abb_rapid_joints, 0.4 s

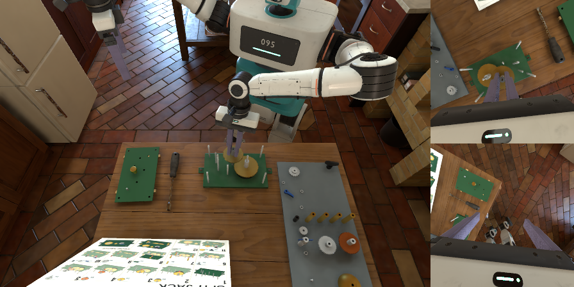R joints 147 47 -126 77 -57 107 -114, 450 -361 357, 0 0 -100, -68 -73 0, 128. L joints 115 14 -111 105 -83 72 99, 447 31 116, 23 5 -97, 21 -98 0, 15. Torso joints 373. Base. Camera 844 210 812, -47 -30 -83, -49 87 -3
T_ROB_R: MoveAbsJ [146.7,46.7,-126.4,76.7,-56.8,107.1,-114.2], vmax, fine, tool0;
T_ROB_R: g_MoveTo 128.0;
T_ROB_L: MoveAbsJ [115.0,14.0,-111.4,104.5,-83.5,72.4,98.9], vmax, fine, tool0;
T_ROB_L: g_MoveTo 14.6;
Set_torso [372.6];
Set_base [0.0,0.0,0.0];

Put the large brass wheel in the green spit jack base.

T_ROB_R: MoveAbsJ [146.8,46.8,-126.4,76.8,-56.8,107.2,-114.2], vmax, fine, tool0;
T_ROB_L: MoveAbsJ [112.0,12.4,-115.7,105.0,-87.7,67.8,101.8], vmax, fine, tool0;
T_ROB_L: g_MoveTo 0.0;
